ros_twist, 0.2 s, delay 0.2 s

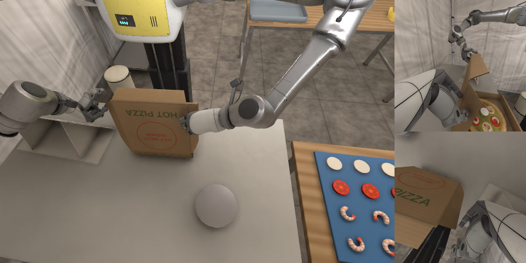R 381 -89 1124, -94 23 -27, 25 -11 -96, 28, tips 14 20 134, 16 82 135, 7 48 80, -11 44 71. L 419 226 1099, -49 -38 -79, -49 87 -12, 16, tips 15 -28 133, 17 -74 135, 7 -47 79, -11 -44 71. Base. Camera 787 313 1603, -54 -10 -84, -14 99 -3

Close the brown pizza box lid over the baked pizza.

right_twist: {linear: {x: -0.014, y: 0.034, z: 0.009}, angular: {x: 0.25, y: 0.01, z: -0.07}}
right_gripper: {position: 0.028}
right_thumb: {thumb_x: 0.000, thumb_y: 0.000, thumb_z: 0.000}
right_index: {index_x: 0.000, index_y: 0.000, index_z: 0.000}
right_middle: {middle_x: 0.000, middle_y: 0.000, middle_z: 0.000}
right_ring: {ring_x: 0.000, ring_y: 0.000, ring_z: 0.000}
left_twist: {linear: {x: -0.014, y: -0.010, z: 0.007}, angular: {x: -0.12, y: 0.04, z: 0.55}}
left_gripper: {position: 0.016}
left_thumb: {thumb_x: -0.001, thumb_y: 0.010, thumb_z: 0.003}
left_index: {index_x: -0.006, index_y: -0.021, index_z: 0.004}
left_middle: {middle_x: 0.000, middle_y: 0.000, middle_z: 0.010}
left_ring: {ring_x: 0.000, ring_y: 0.003, ring_z: 0.013}
cmd_vel: {linear: {x: 0.000, y: 0.000}, angular: {z: 0.00}}
